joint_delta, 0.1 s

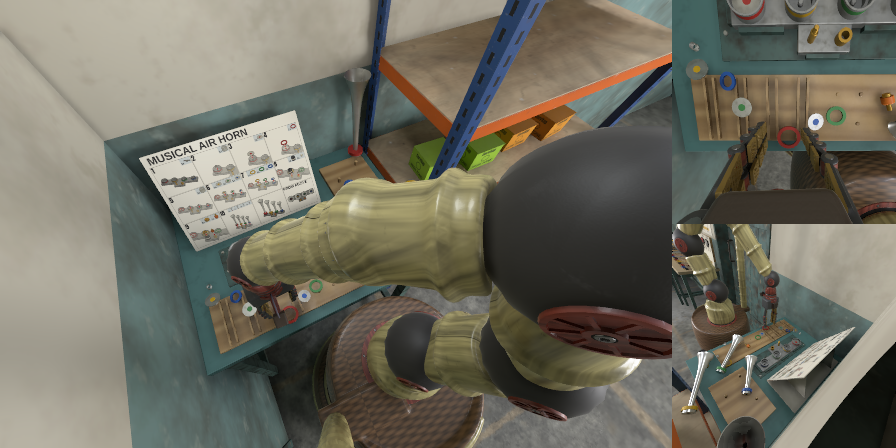R joints -45 -20 33 127 -1 37 40, 261 224 80, 3 1 -100, 10 -100 -1, 55. Torso joints 103. Camera 34 167 778, 47 -20 -86, -39 -92 0

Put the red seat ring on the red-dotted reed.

R487486506524513496515500
